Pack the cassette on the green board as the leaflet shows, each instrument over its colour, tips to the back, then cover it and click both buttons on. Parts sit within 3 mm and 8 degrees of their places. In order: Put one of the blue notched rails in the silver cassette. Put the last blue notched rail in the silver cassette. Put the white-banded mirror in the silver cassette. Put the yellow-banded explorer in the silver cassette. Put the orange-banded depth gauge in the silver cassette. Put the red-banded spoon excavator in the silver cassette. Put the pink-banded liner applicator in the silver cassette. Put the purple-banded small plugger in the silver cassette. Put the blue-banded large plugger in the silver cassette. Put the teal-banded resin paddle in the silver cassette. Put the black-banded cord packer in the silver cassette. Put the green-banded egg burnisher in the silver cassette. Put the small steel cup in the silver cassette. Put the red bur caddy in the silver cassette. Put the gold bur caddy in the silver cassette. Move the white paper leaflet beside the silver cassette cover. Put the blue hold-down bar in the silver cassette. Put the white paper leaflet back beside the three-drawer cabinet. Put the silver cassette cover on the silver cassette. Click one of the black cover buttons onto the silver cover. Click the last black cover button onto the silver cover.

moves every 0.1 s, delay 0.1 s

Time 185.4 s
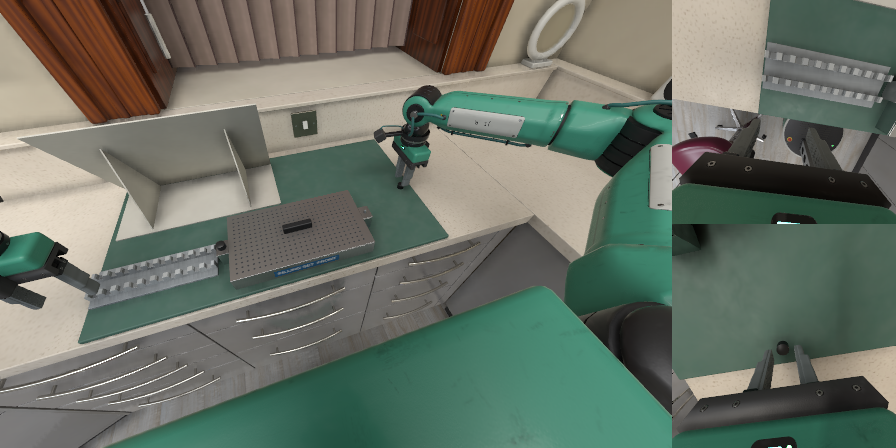C551 R552618387500600501470499595031e624553329 L390599289500600500595500531068e342540209

R501504499
R501509498
R501511498
R501510498
R501507499
R501504499
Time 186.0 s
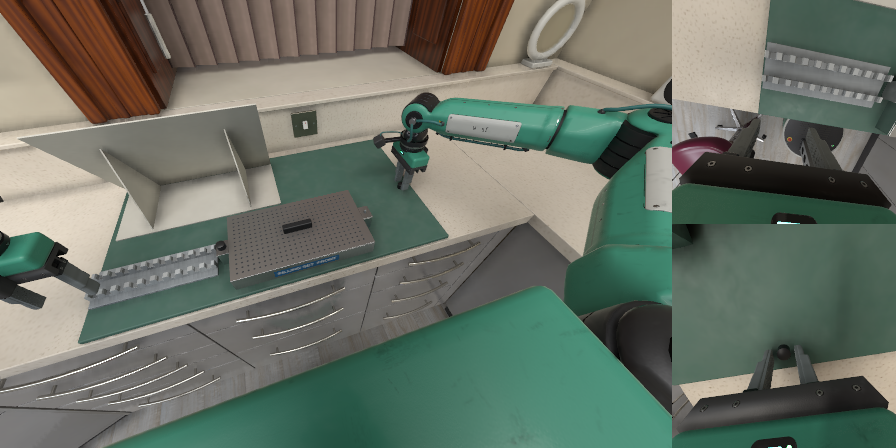C551 R552623387500600501470499595031e624554329 L390599289500600499595500531068e342540209

hold
R500501499
R500500499500500500469
hold
hold
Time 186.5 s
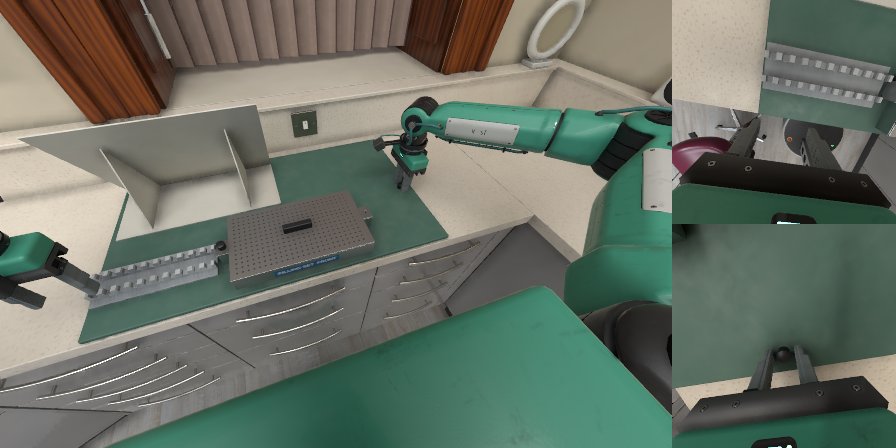C551 R552624387500600501470499595031e624555329 L390599289500600500595500531068e342540209

hold
R500497499
R500486498
R498474497e499488500
R494465492
